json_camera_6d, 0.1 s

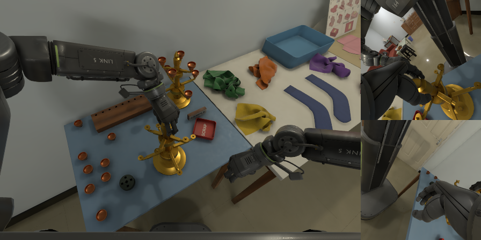R 181 182 543, 0 58 82, -97 21 -15, 20, tips 13 23 105, 20 56 105, 5 56 106, -8 34 55, -18 33 50. L -49 24 554, 0 58 82, -64 -63 44, 37, tips 13 -14 105, 20 -64 106, 5 -64 105, -8 -34 53, -18 -33 48. Base. Head 0 54. Camera 730, 0 -58 -81
{"right": {"position": [0.181, 0.182, 0.543], "rotation": [0.261, 0.789, -0.556, -0.965, 0.213, -0.151], "gripper": 0.020, "thumb": [0.013, 0.023, 0.105], "index": [0.020, 0.056, 0.105], "middle": [0.005, 0.056, 0.106], "ring": [-0.008, 0.034, 0.055], "little": [-0.018, 0.033, 0.050]}, "left": {"position": [-0.049, 0.024, 0.554], "rotation": [-0.770, 0.521, -0.368, -0.638, -0.631, 0.442], "gripper": 0.037, "thumb": [0.013, -0.014, 0.105], "index": [0.020, -0.064, 0.106], "middle": [0.005, -0.064, 0.105], "ring": [-0.008, -0.034, 0.053], "little": [-0.018, -0.033, 0.048]}, "base": [0.000, 0.000, 0.000], "head": [0.001, 0.950]}

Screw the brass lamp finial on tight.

{"right": {"position": [0.180, 0.182, 0.542], "rotation": [0.261, 0.789, -0.557, -0.965, 0.214, -0.150], "gripper": 0.021, "thumb": [0.013, 0.023, 0.105], "index": [0.020, 0.056, 0.105], "middle": [0.005, 0.056, 0.105], "ring": [-0.008, 0.034, 0.055], "little": [-0.018, 0.033, 0.050]}, "left": {"position": [-0.049, 0.025, 0.553], "rotation": [-0.332, 0.772, -0.543, -0.943, -0.269, 0.194], "gripper": 0.037, "thumb": [0.013, -0.014, 0.105], "index": [0.020, -0.064, 0.105], "middle": [0.005, -0.063, 0.105], "ring": [-0.008, -0.034, 0.054], "little": [-0.018, -0.033, 0.050]}, "base": [0.000, 0.000, 0.000], "head": [0.003, 0.949]}
